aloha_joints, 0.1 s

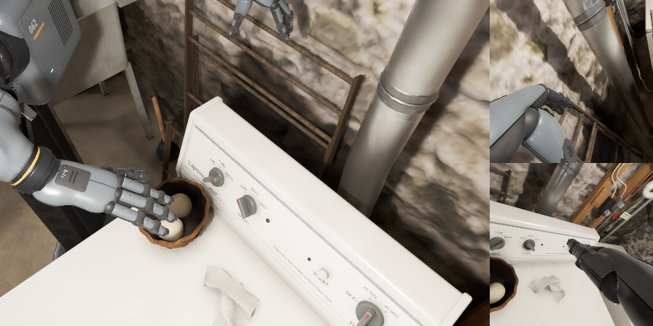R joints -17 62 55 132 80 -98 15, 382 -473 317, 0 0 -100, 100 0 0, 28, tips 63 100 77, 33 140 100, 6 148 106, -22 142 100. L joints 107 46 -79 81 -99 78 -120, 606 -22 342, 0 0 -100, -100 0 0, 96, tips 17 13 122, 29 -106 123, 6 -107 125, -18 -107 121. Torso joints 747. Camera 620 -794 883, -4 61 -79, 100 5 -1
[1.874, 0.801, -1.373, 1.406, -1.732, 1.353, -2.098, 1.00, 0.017, 0.013, 0.122, 0.029, -0.106, 0.123, 0.006, -0.107, 0.125, -0.018, -0.107, 0.121, -0.303, 1.086, 0.961, 2.301, 1.401, -1.715, 0.262, 0.29, 0.063, 0.100, 0.077, 0.033, 0.140, 0.100, 0.006, 0.148, 0.106, -0.022, 0.142, 0.100, 0.747]

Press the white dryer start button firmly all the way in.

[1.874, 0.800, -1.373, 1.405, -1.732, 1.353, -2.098, 1.00, 0.017, 0.013, 0.122, 0.029, -0.106, 0.123, 0.006, -0.107, 0.125, -0.018, -0.107, 0.121, -0.303, 1.085, 0.961, 2.301, 1.401, -1.714, 0.261, 0.00, 0.049, 0.085, 0.092, 0.030, 0.119, 0.116, 0.006, 0.053, 0.100, -0.014, 0.066, 0.110, 0.747]
